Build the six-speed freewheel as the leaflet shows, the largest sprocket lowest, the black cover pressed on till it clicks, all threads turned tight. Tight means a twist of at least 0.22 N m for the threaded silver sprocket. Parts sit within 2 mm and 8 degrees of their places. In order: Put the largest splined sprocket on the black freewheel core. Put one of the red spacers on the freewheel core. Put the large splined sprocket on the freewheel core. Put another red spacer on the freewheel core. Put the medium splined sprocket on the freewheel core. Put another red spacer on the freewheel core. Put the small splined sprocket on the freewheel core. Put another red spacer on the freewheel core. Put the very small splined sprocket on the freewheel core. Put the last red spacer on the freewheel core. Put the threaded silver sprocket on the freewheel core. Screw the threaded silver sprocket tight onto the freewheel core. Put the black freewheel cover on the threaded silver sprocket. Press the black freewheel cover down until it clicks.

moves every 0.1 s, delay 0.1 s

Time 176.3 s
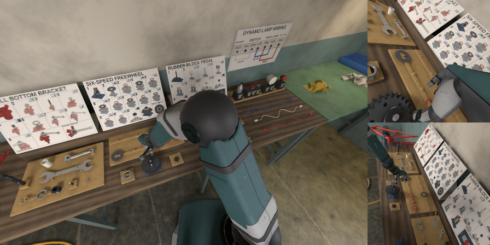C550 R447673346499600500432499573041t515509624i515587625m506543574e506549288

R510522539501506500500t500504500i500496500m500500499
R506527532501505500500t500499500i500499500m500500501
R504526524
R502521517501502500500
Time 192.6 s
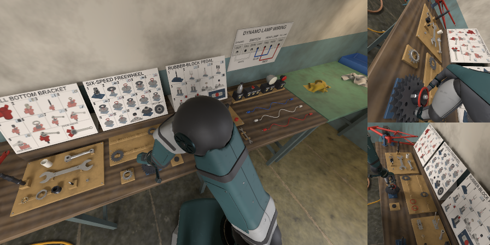C550 R450679329510592539402503519028t515515624i515571626m507545565e503548284

R500502498508492500500
R500502498507493500500
R500501498507494500500
R501501499506494500500
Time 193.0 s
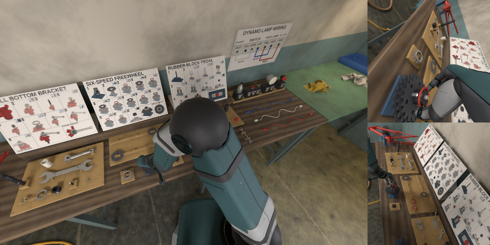C550 R450679329506587550400502508028t515515624i515571626m507545565e501549284

R501501499506495500500
R500501499505496500500
R500501499504497500500
R500501499502498500500
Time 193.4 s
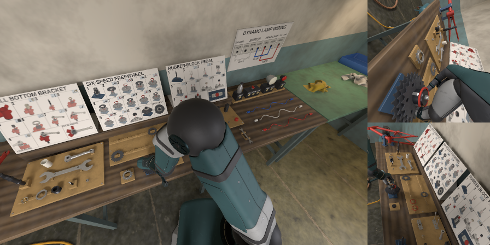C550 R450680329502582557400502501028t515515624i515571626m507545565e500550284

hold
hold
R501501500
R501503500499501500500
hold
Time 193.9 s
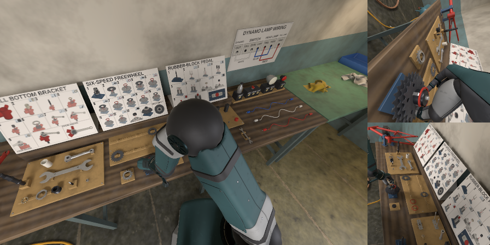C550 R450680329502582558400502500028t515515624i515571626m507545565e499551285

R500501500
hold
hold
Rt500503500i501496499
Rt499500500i500499500
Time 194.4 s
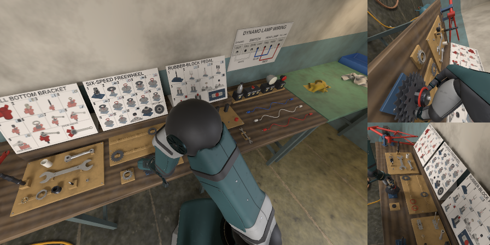C550 R450681329502582557400502501028t515515624i515571626m507545565e499551285

Rt500498500i500502500
Rt500496500i500504500
Rt501490500i500514500m500499502
Rt500492500m500499505
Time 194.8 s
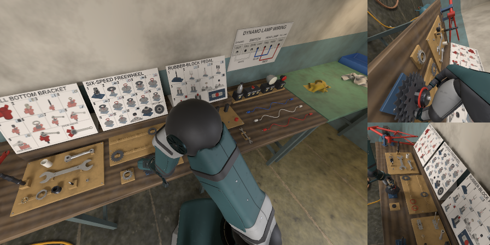C550 R450681329502582557400502501032t515512624i515574626m507545565e499551285

Rt500498500i500509500m500499507
Rt500503500i500502500
Rm500500504
hold
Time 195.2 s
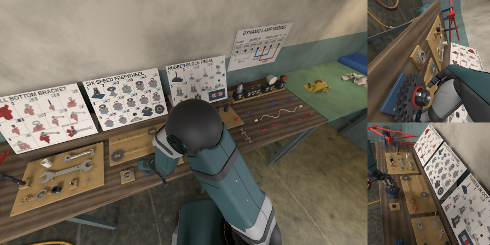C550 R450681329502582557400502501040t515509624i515585626m507544572e499551285

Rm500500502
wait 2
R500492500t500487500i500513500
R499485500499501500500t500485500i500514500
R492480503495503500500
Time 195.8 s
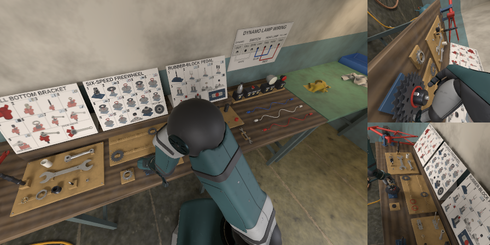C550 R450679329502582557400502501049t515503625i515592626m507544574e500550284

R483480506491506501500
R472487510488509502500
R464495513487511502500
R462499514486511503500
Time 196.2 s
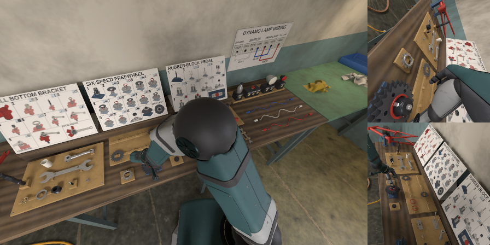C550 R441673332506589545401501511062t515494624i515599626m507544574e503547281

R463500513487512503500
R465502511488512504500
R466505510489513505500
R468508510489514505500
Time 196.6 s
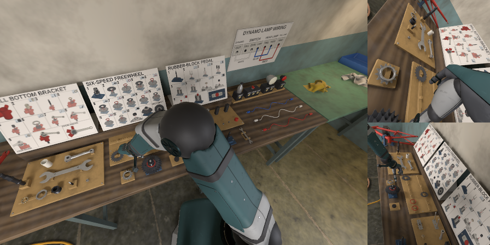C550 R426674336508596525404501529062t515494624i515599626m507544574e496553285

R470511511490514505500
R471513511490514506500
R472516510491513506500
R471518509493510505500
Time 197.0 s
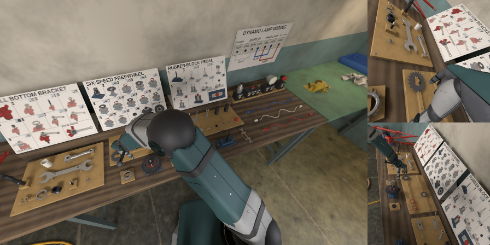C550 R413679340504600508412500548062t515494624i515599626m507544574e489561289

R471519509496507504500
R473517508498503503500
R477514507500500502500
R483510505
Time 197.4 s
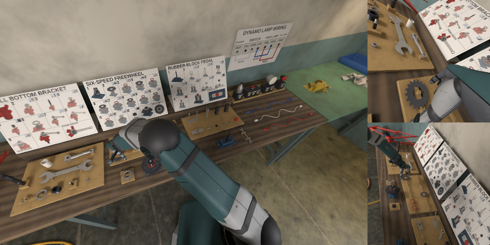C550 R401686344500600502417500555062t515494624i515599626m507544574e481573293

R489507503
R494504501
hold
hold
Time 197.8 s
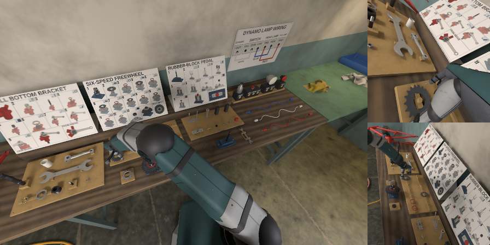C550 R396689345500600502416499554062t515494624i515599626m507544574e478579294

hold
R501504500
R501509500
R501510500500499500500
R501509500
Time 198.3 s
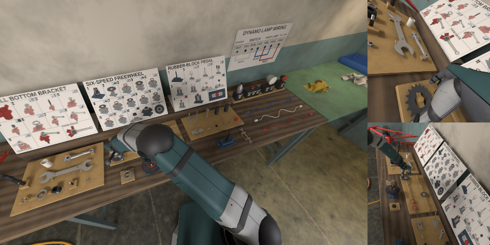C550 R397691345500600502416499554062t515494624i515599626m507544574e477580295

R501507500500500500500
R500505500
R500503500
hold
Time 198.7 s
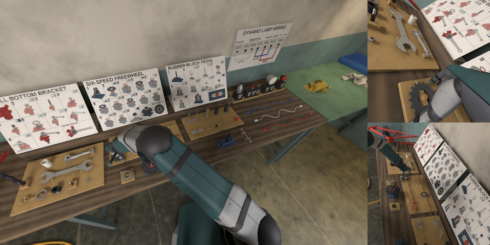C550 R397694345500600502416499554062t515494624i515599626m507544574e477582295

hold
hold
Rt500506500i500496500
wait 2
Rt500505500i500497499
R500500500t500506500
Rt500506500i500496500
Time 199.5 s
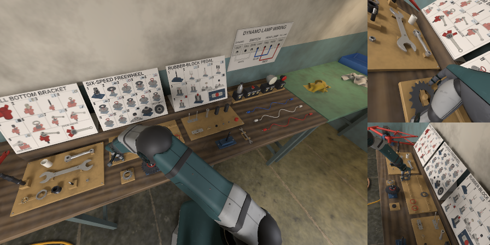C550 R397694345500600502416499554053t515500624i515593625m507544574e477582295

Rt500506500i500494500
Rt500501500i500498500
Rt500505501i500495501
Rt501510501i501491501m500500497
Rt501513501i501488501
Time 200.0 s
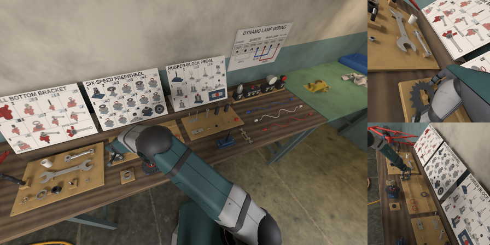C550 R397694345500600502416499554049t515503624i515591625m507544574e477582295

Rm500500497
Rm500500497
Rm500500497
Rm500500497
hold
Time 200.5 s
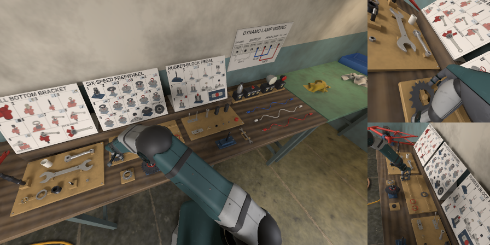C550 R397694345500600502416499554048t515504625i516590626m507544569e477582295

Rm500500497
R500498500
R500494500
R502488500i500489500m500500497
R506483498
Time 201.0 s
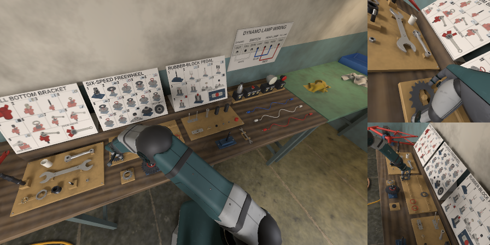C550 R397693345500600502416499554048t515504625i516590626m507544566e477581295

R512477496
R519472494500501500500m500501499
R527468493500502500500
R533467491500502500500
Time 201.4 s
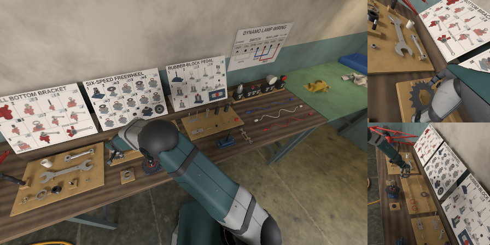C550 R403682343499600503417498555048t515504625i515590626m507544563e484568292

R539473488500502499500
R545483487499503499500
R548492487499504499500
R549499486499504500500
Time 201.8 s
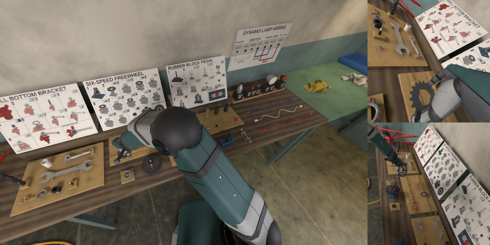C550 R420673338499600503419498558048t515504625i515590626m507545563e495554287

R549502486500504500500
R548503487500504499500
R542503488499503499500
R534502491499503499500
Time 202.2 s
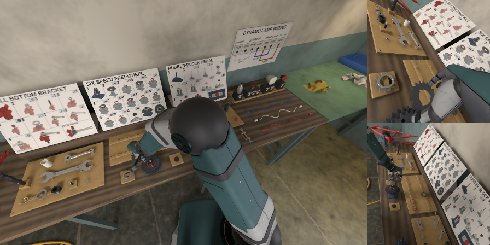C550 R438673333499600503422498562048t515504625i515590626m507545563e502549284

R525501494500503499500
R518501496
R511501497
R505501499
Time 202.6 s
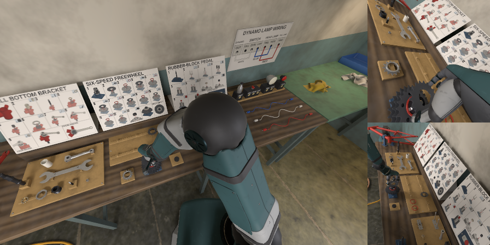C550 R449674329500600503424498565048t515504625i515590626m507545563e507545282

hold
hold
hold
R500504500499501500500
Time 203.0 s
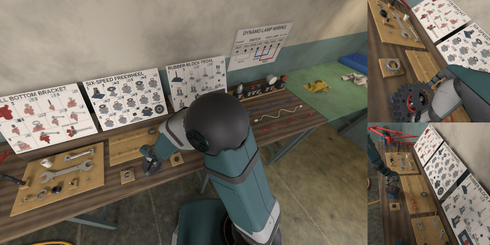C550 R451674329500600503424498565048t515504625i515590626m507545563e507545282

R500508500
R500509500
R501507500
R501505500
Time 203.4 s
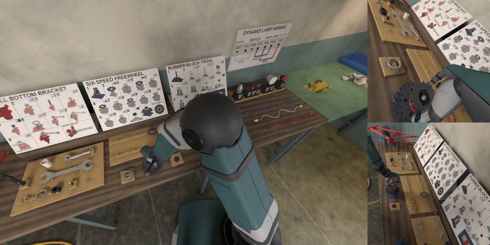C550 R451677329500600502425499566048t515504625i515590626m507545563e506547284

R500504501500501501500
hold
R500501499500500500500
R500502499t500512500
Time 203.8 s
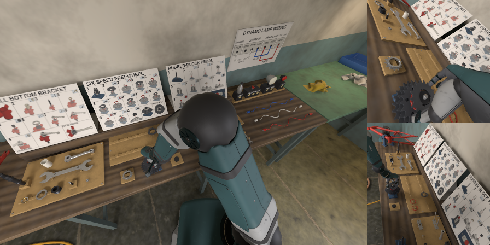C550 R451679329500600502425499567048t515504625i515589626m507545563e505548285

R501503500
R501503501
R500504500
hold
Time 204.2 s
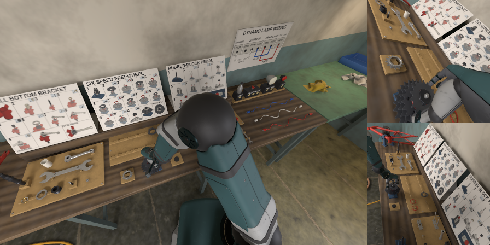C550 R451680329500600502425499567048t515503625i515589626m507545563e504548285

hold
R500500500
hold
Rt500509500i501492500
